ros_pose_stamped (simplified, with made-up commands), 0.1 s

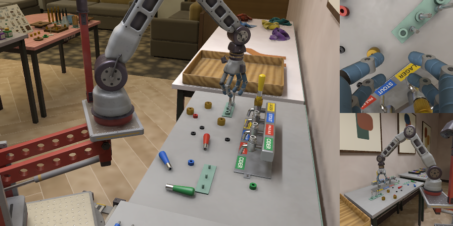R 823 -60 134, 0 -1 -100, 97 23 0, 34, tips 18 -25 146, 18 25 147, -18 25 146, -18 -25 146. Base. Camera 129 -1254 700, 29 85 -45, 95 -31 2
pose: {position: {x: 0.8228, y: -0.0603, z: 0.1336}, orientation: {x: 0.620, y: 0.785, z: -0.003, w: 0.003}}
gripper: {position: 0.0340}
thumb: {thumb_x: 0.0184, thumb_y: -0.0248, thumb_z: 0.1462}
index: {index_x: 0.0184, index_y: 0.0252, index_z: 0.1465}
middle: {middle_x: -0.0184, middle_y: 0.0247, middle_z: 0.1465}
ring: {ring_x: -0.0184, ring_y: -0.0245, ring_z: 0.1461}
base: {forward: 0.0000, left: 0.0000, turn_left: 0.000}

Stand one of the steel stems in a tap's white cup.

pose: {position: {x: 0.8450, y: -0.0268, z: 0.1156}, orientation: {x: 0.647, y: 0.763, z: 0.002, w: 0.003}}
gripper: {position: 0.0341}
index: {index_x: 0.0184, index_y: 0.0246, index_z: 0.1466}
middle: {middle_x: -0.0184, middle_y: 0.0244, middle_z: 0.1466}
ring: {ring_x: -0.0184, ring_y: -0.0243, ring_z: 0.1462}
